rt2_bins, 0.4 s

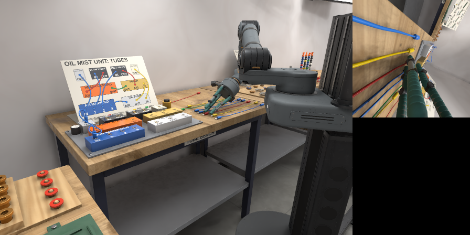R 402 -130 845, 48 72 -50, -58 69 44, 28. Base. Camera 253 963 1184, 26 -91 -33, -96 -28 0

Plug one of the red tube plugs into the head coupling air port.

0 129 129 125 128 128 128 205 128 128 128
